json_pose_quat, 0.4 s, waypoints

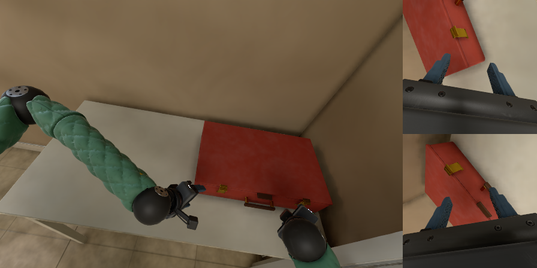R 641 -616 197, 58 -30 -76, -68 35 -65, 70. L 595 -282 192, 55 -39 -74, -60 44 -67, 70. Base. Camera 357 -303 799, 64 10 -76, 30 -95 12
{"right": {"position": [0.641, -0.616, 0.197], "rotation": [0.179, -0.491, 0.800, -0.294], "gripper": 0.070}, "left": {"position": [0.595, -0.282, 0.192], "rotation": [0.166, -0.422, 0.831, -0.321], "gripper": 0.070}, "base": [0.000, 0.000, 0.000]}

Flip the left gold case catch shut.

{"right": {"position": [0.635, -0.598, 0.219], "rotation": [0.165, -0.505, 0.804, -0.267]}, "left": {"position": [0.585, -0.236, 0.226], "rotation": [0.142, -0.415, 0.851, -0.288]}}
